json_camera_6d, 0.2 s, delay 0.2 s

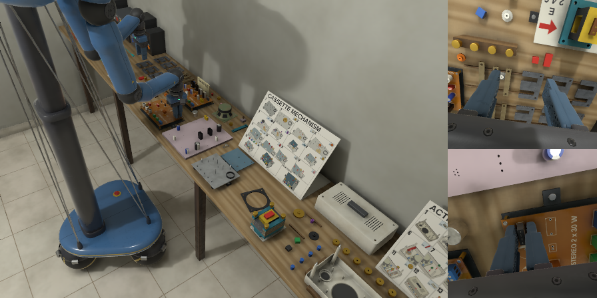R -241 -180 1783, -5 76 65, -81 36 -47, 15. L -465 -533 1941, -5 76 65, -57 -55 60, 60. Base. Camera 1068, 4 -76 -65
{"right": {"position": [-0.241, -0.180, 1.783], "rotation": [0.591, 0.548, -0.591, -0.805, 0.359, -0.472], "gripper": 0.015}, "left": {"position": [-0.465, -0.533, 1.941], "rotation": [-0.818, 0.346, -0.460, -0.574, -0.555, 0.603], "gripper": 0.060}, "base": [0.000, 0.000, 0.000]}

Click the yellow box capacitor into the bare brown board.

{"right": {"position": [-0.236, -0.190, 1.774], "rotation": [0.591, 0.548, -0.591, -0.805, 0.359, -0.472], "gripper": 0.015}, "left": {"position": [-0.464, -0.533, 1.941], "rotation": [-0.818, 0.346, -0.460, -0.574, -0.555, 0.603], "gripper": 0.060}, "base": [0.000, 0.000, 0.000]}
